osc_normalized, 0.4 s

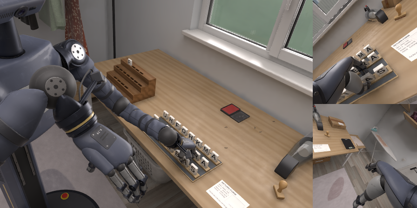R 513 -203 1225, 0 0 -100, 100 0 0, 96, tips 15 -12 123, 21 106 124, 4 106 125, -13 107 122, -28 104 102. L 585 296 813, 4 7 -100, -53 -85 -8, 24, tips 15 -27 124, 24 -66 125, 6 -66 125, -10 -40 66, -22 -39 59. Base. Camera 680 -490 1646, -26 78 -58, 93 36 8

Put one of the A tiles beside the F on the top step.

[0.000, 0.000, 0.000, 0.000, 0.000, 0.000, -1.00, 0.000, 0.000, 0.000, 0.000, 0.000, 0.000, 0.000, 0.000, 0.000, 0.000, 0.000, 0.000, 0.000, 0.000, 0.000, -0.002, -0.004, -0.054, 0.000, 0.000, 0.000, 0.77, 0.009, -0.047, -0.013, -0.006, 0.016, -0.006, 0.000, 0.019, -0.013, 0.000, 0.000, -0.013, 0.004, 0.002, -0.009, 0.000, 0.000, 0.000]
